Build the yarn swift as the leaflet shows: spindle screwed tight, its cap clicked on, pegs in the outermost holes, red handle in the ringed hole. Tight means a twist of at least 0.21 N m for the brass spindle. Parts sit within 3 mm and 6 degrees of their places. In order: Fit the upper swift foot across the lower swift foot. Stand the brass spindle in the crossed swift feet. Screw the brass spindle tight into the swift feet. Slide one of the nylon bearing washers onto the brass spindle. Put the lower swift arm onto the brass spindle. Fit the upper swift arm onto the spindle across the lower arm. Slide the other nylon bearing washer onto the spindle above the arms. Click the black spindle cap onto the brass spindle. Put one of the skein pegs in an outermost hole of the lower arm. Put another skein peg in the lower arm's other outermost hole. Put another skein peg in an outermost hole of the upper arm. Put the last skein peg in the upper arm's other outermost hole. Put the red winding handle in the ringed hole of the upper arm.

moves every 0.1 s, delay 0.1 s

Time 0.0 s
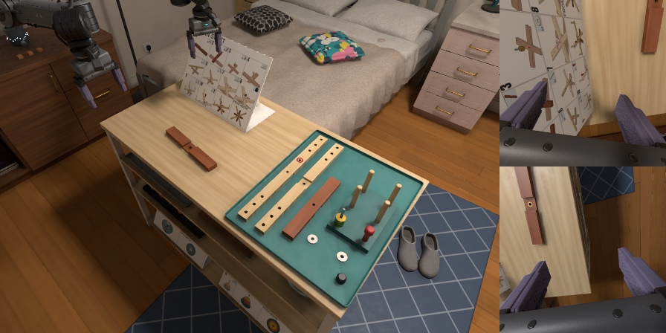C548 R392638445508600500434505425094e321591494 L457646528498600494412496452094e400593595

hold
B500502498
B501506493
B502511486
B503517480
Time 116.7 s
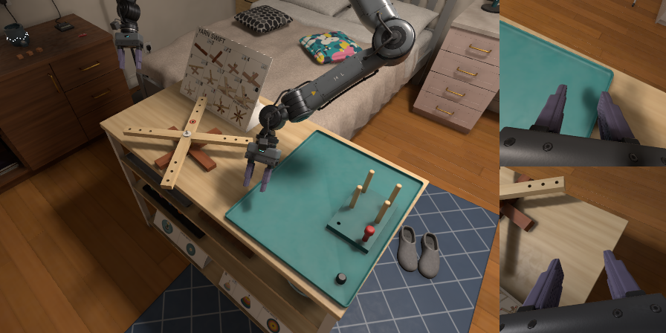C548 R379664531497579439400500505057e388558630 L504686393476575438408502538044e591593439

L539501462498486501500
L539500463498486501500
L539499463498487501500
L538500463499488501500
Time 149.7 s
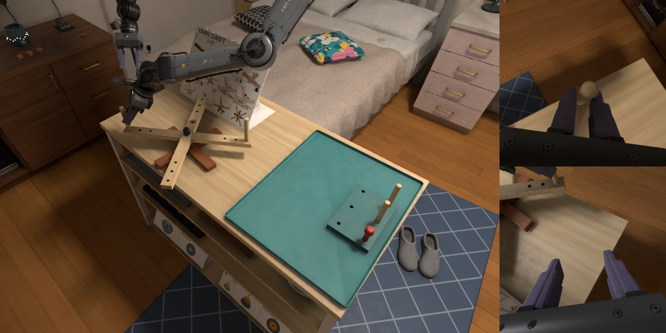C548 R379664531497579439400500505057e388558630 L387678468440579488480500598028e506611463

hold
hold
L507491502
L515482502
L523479499
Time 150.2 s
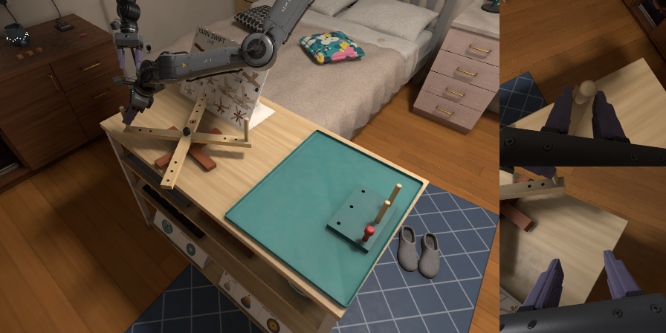C548 R379664531497579439400500505057e388558630 L388677469440579488480500598029e507612462

L530480495
L538486487500496500500e538511487
L544493478500492500500e543511488
L547498475500490500500e545508488
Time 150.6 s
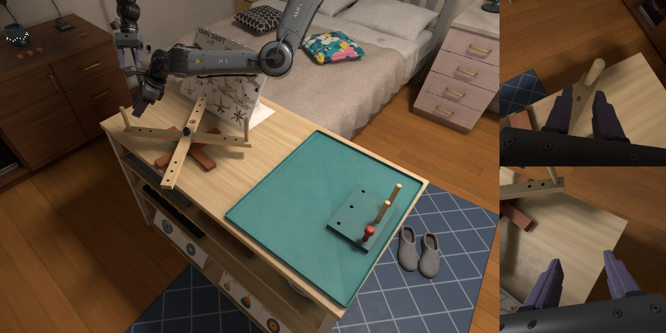C548 R379664531497579439400500505057e388558630 L401668466440579486477500597029e521615456

L547500473500489500500
L548502473500488499500
L548503474500487499500
L547503474500487500500
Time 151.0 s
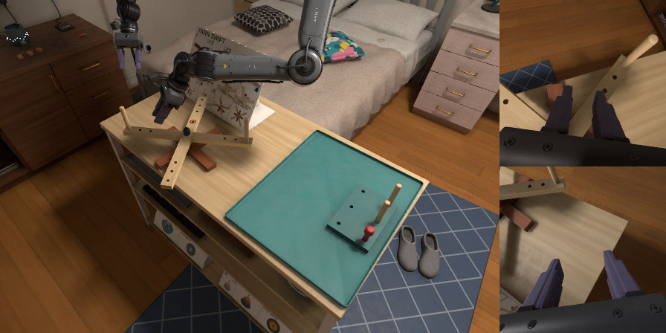C548 R379664531497579439400500505057e388558630 L423668455444579476462500592029e541617450

L547503474500487500500e542496494
L548503474500486500500e541494496
L548504475500485500500e540491495
L548504475499485500500e538488495
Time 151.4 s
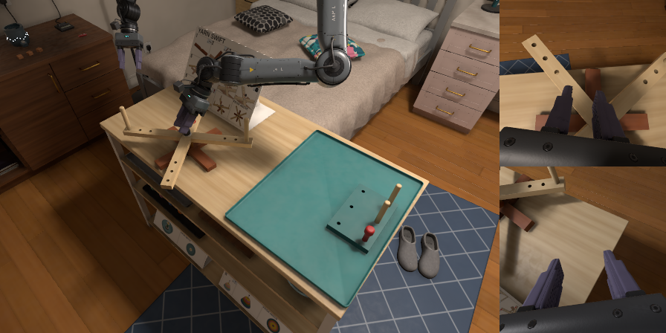C548 R379664531497579439400500505057e388558630 L444669443450579466443500582029e560615447

L548504475499485500508
L549504476500485500500
L550504476500484500500
L549504477500484500500
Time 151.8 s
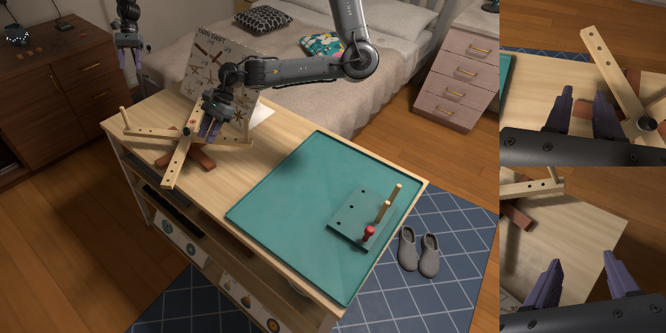C548 R379664531497579439400500505057e388558630 L463670433457579456428500569029e576609446

L549505478500484500500
L550504478499484499500
L551503478499484499500
L550504478500484500500
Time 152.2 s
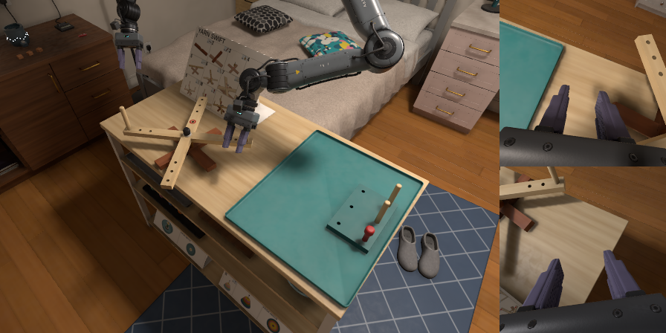C548 R379664531497579439400500505057e388558630 L488672422471579446412500547037e589601445

L550504479500484500500
L551504480500484500500
L552504481499484500500
L552504482499485500500
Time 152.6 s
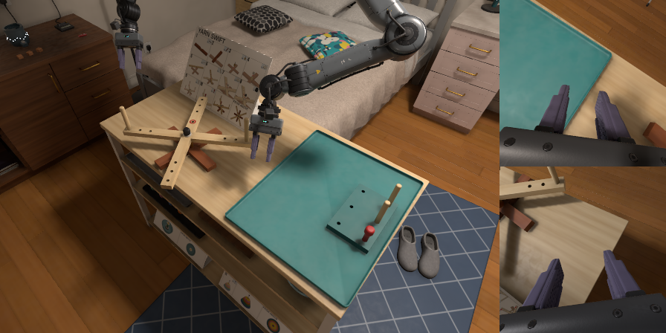C548 R379664531497579439400500505057e388558630 L510674413485579440403500524037e601592446

L551504482500485500500e518481505
L551504482500486499500e517481505
L552504483500486499500
L552504484500486500500
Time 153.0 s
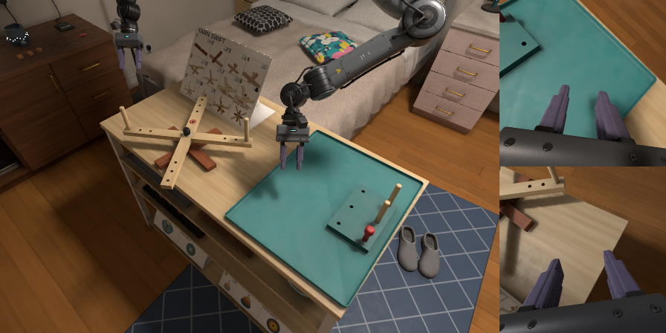C548 R379664531497579439400500505057e388558630 L533676405499578438400500502037e609583448

L552504484500487500500
L552505485500488500500
L551506485500488500500
L551506485500489500500
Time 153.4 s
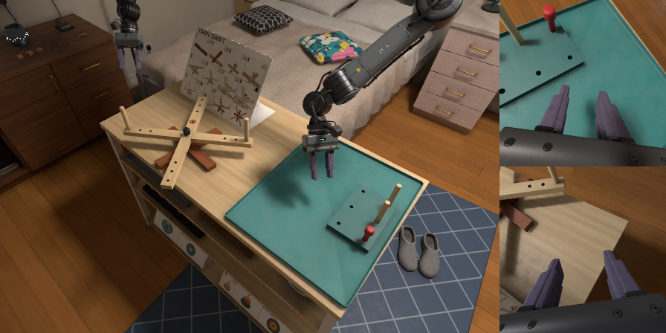C548 R379664531497579439400500505057e388558630 L556678398511578439402500482037e613572447

L551506485500490499500
L550508485500494499500
L547509486500497500500
L538507488
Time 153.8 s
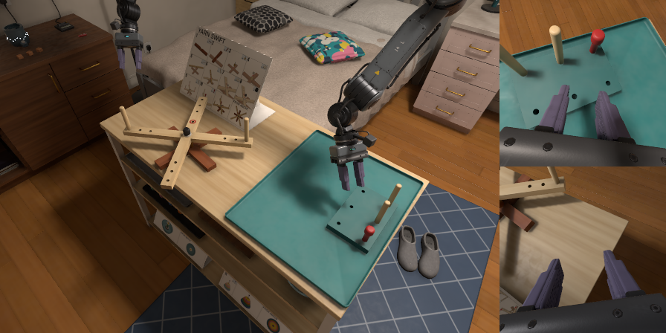C548 R379664531497579439400500505057e388558630 L579681391520578441405500468037e614564445

L527506490
L514504495
hold
hold
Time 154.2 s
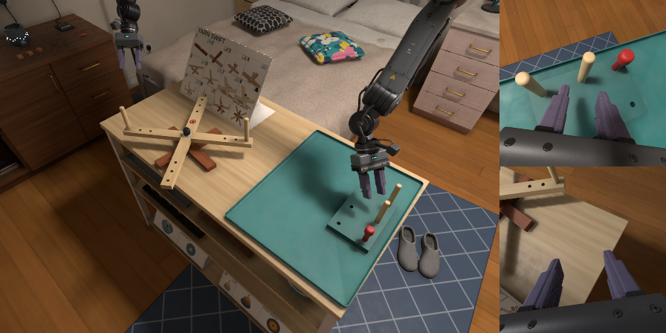C548 R379664531497579439400500505057e388558630 L591684386520578441406500467037e614561445

hold
L502507493
L505513485
L506515482
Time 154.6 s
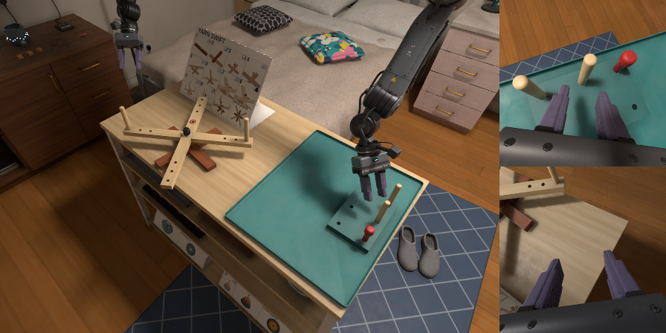C548 R379664531497579439400500505057e388558630 L592686384520578441406500467037e614563446

L506513481
L506509483
L505505486
L503503492
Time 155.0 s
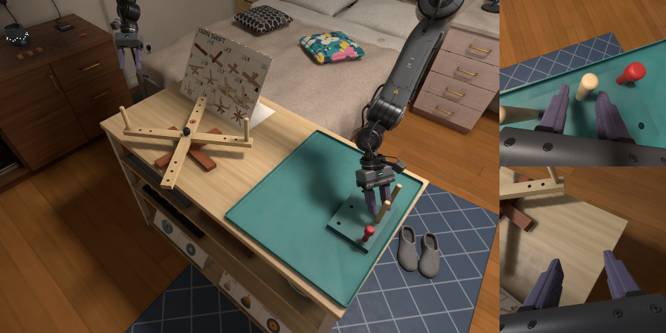C548 R379664531497579439400500505057e388558630 L595691377520578441406500467037e614571448

hold
hold
L500499500500500500462
hold
L500500500
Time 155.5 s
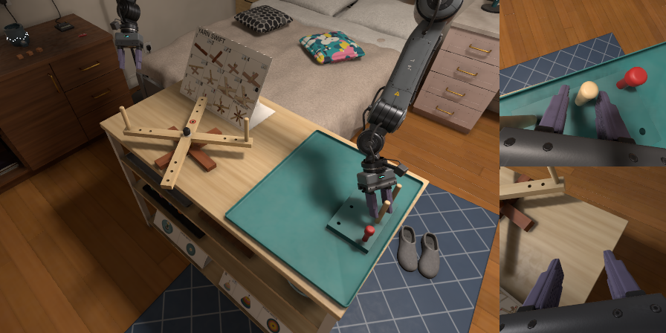C548 R379664531497579439400500505057e388558630 L595691375520578441406500467037e614573448

hold
hold
hold
hold
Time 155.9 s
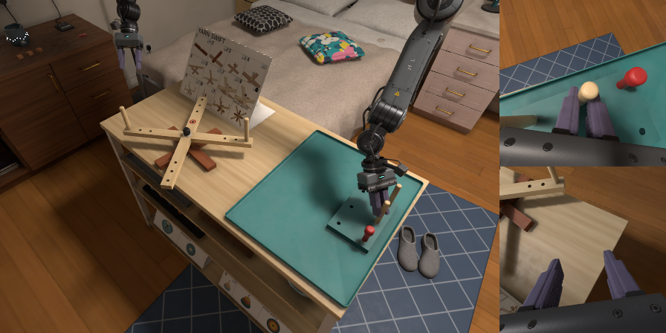C548 R379664531497579439400500505057e388558630 L595691375520578441406500467015e614573448

hold
L500492500
L500484500
L500480499
L498480500
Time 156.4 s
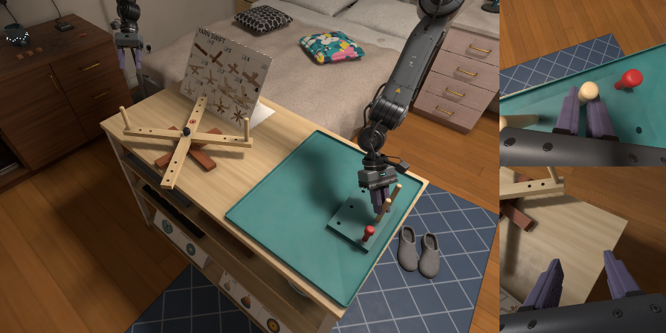C548 R379664531497579439400500505057e388558630 L595688375520578441406500467014e614569447

L488480503500503500500
L475480505500506500500
L461487508501509500500
L451494511500511500500
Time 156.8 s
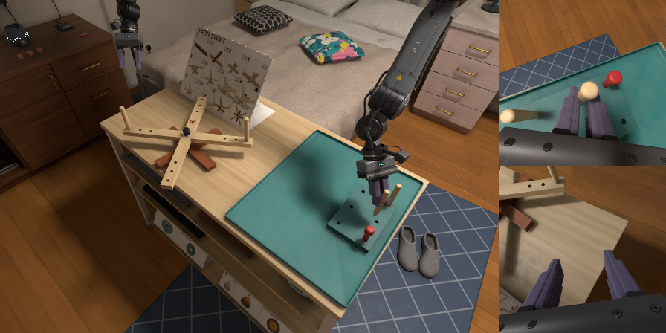C548 R379664531497579439400500505057e388558630 L590679377518578440404500472014e614559444

L446499513500512500500
L446502513500513500500
L446502512500514500500
L446501512500515501500
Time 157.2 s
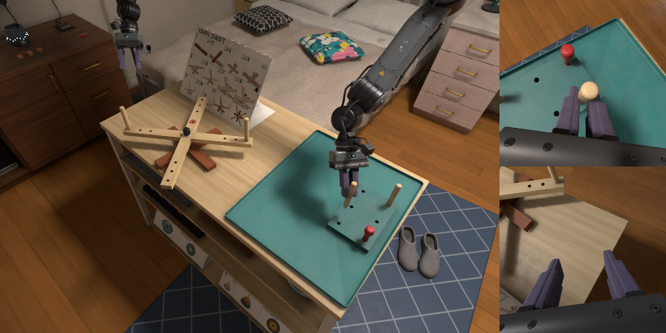C548 R379664531497579439400500505057e388558630 L567678382507578438401500489014e613565445

L446501512500515501500
L446501512500515500500
L446500513500516500500
L446499513500516500500
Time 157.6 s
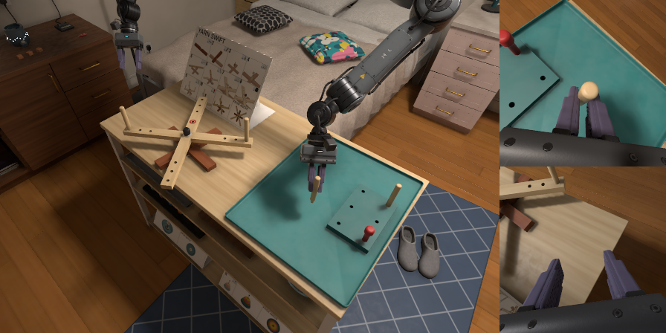C548 R379664531497579439400500505057e388558630 L543678387493579438401500512014e611576447

L447499513500516501500
L447498513500516501500
L447497514500516500500
L446496514500516500500
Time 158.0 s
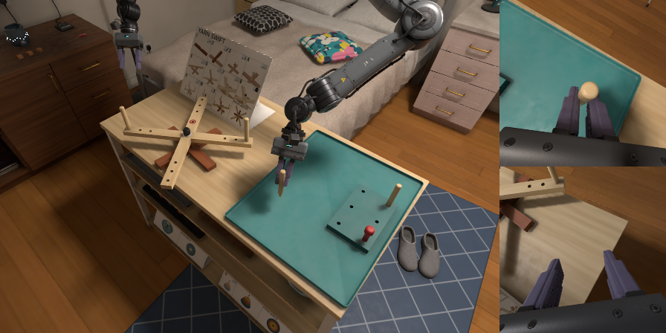C548 R379664531497579439400500505057e388558629 L519678393478578442407500536014e606587447

L446495514500516500500
L447494513500515500500
L448494513500514501500
L448493514500514501500
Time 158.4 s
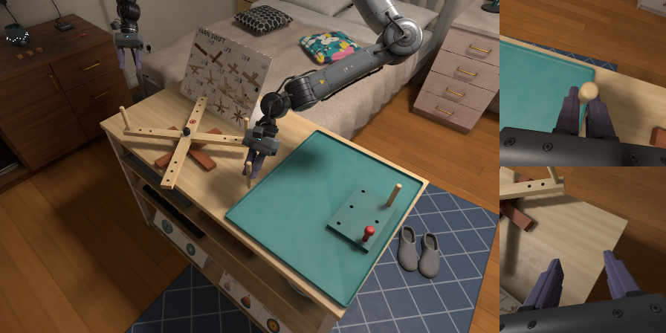C548 R379664531497579439400500505057e388558630 L495675399465578449418501557014e596597446

L447493514500513500500
L447494513501512500500
L448494514501510500500
L449495514500508500500
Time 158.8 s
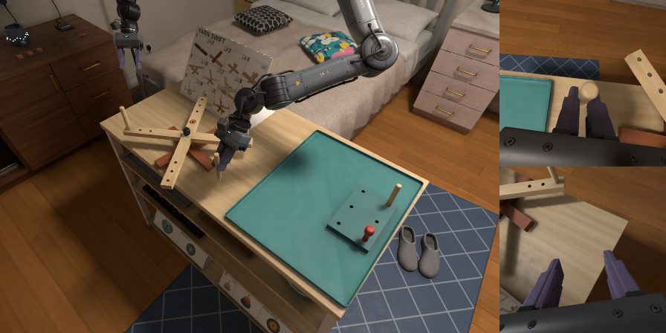C548 R379664531497579439400500505057e388558630 L472673405455578457431500573014e581605444

L449497513e457517502
L451499512500501500500e457516505
L460500511
L471500507
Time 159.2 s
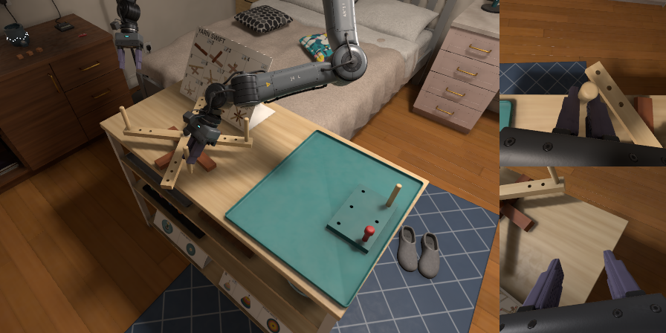C548 R379664531497579439400500505057e388558630 L449671411452578461437500577014e563612444

L486500503
L496501501
hold
hold
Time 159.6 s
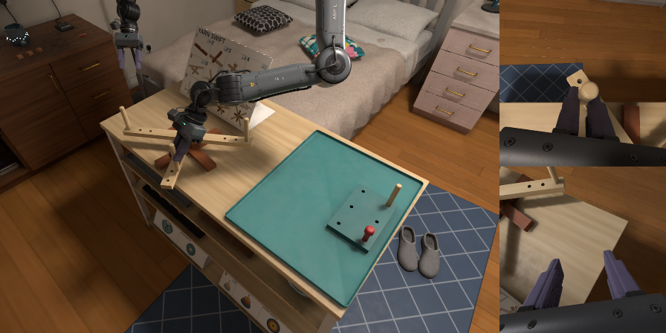C548 R379664531497579439400500505057e388558629 L441671413452578461437500577014e555614445

hold
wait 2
L501500499
hold
hold
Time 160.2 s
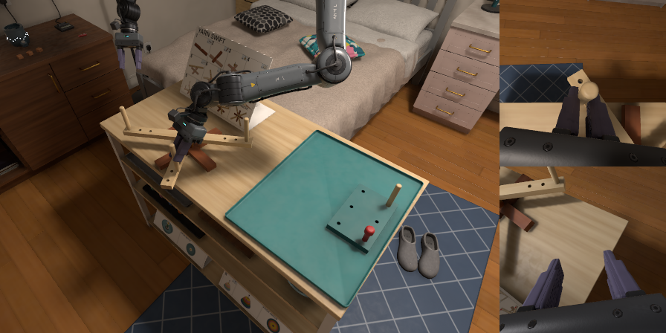C548 R379664531497579439400500505057e388558630 L442671413452578461437500577014e555614445

hold
L492501492
L483503484
L481504483
L484505486
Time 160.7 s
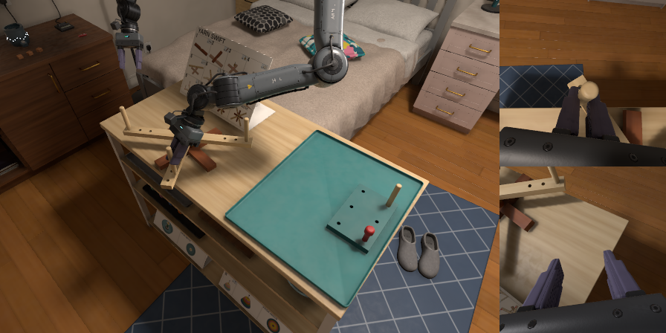C548 R379664531497579439400500505057e388558630 L438672409452578461437500577014e551613444

L492505492
L498504497
L500503500
L500503501
